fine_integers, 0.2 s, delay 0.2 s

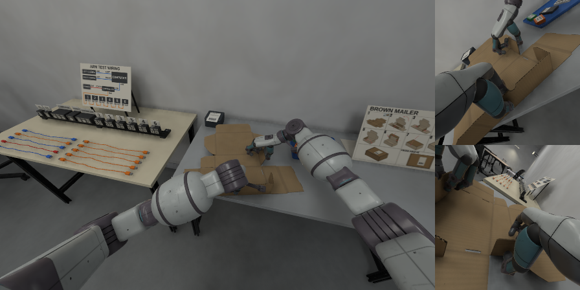R 840 -44 34, 1 17 -98, 4 98 17, 27, tips 19 25 134, 25 87 135, 8 56 93. L 613 32 47, -1 0 -100, -100 -3 1, 0, tips 21 -39 153, 28 -58 153, 7 -55 150. Base. Camera 201 20 656, 73 18 -66, 24 -97 0
84028,-4420,3388,677,31248,2739,2656,1905,2479,13447,2533,8746,13545,829,5606,9269,61259,3204,4685,22545,-21816,-148,0,2140,-3897,15253,2849,-5793,15303,696,-5496,14968,0,0,0

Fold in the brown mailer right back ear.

83915,-9631,6019,880,31269,3033,1317,3089,3646,12923,2534,8751,13540,830,5302,9265,61623,2997,3870,22509,-21887,-109,0,2450,-6911,14115,2866,-4074,14461,697,-5401,14915,2,5,3
